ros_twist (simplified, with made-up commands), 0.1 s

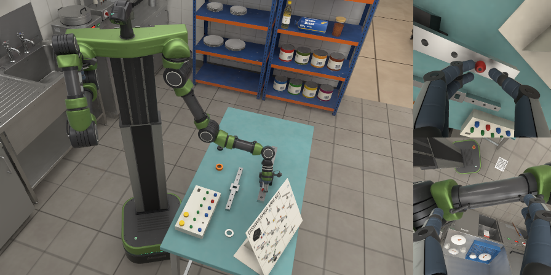R 253 -201 1659, 0 0 -100, 100 0 0, 126, tips 0 -75 146, 12 74 147, -12 74 147. L 369 669 958, -2 1 -100, 99 -17 -2, 22, tips 0 19 145, 12 -20 146, -12 -20 146. Base. Camera 1488 93 2451, -72 15 -68, 17 98 3

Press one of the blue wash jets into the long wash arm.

right_twist: {linear: {x: 0.000, y: 0.000, z: 0.000}, angular: {x: 0.00, y: 0.00, z: 0.00}}
right_gripper: {position: 0.126}
right_thumb: {thumb_x: 0.000, thumb_y: 0.000, thumb_z: 0.000}
right_index: {index_x: 0.000, index_y: 0.000, index_z: 0.000}
right_middle: {middle_x: 0.000, middle_y: 0.000, middle_z: 0.000}
left_twist: {linear: {x: 0.084, y: -0.197, z: 0.074}, angular: {x: 0.00, y: 0.00, z: 0.00}}
left_gripper: {position: 0.027}
left_thumb: {thumb_x: 0.000, thumb_y: 0.000, thumb_z: 0.000}
left_index: {index_x: 0.000, index_y: 0.000, index_z: 0.000}
left_middle: {middle_x: 0.000, middle_y: 0.000, middle_z: 0.000}
cmd_vel: {linear: {x: 0.000, y: 0.000}, angular: {z: 0.00}}
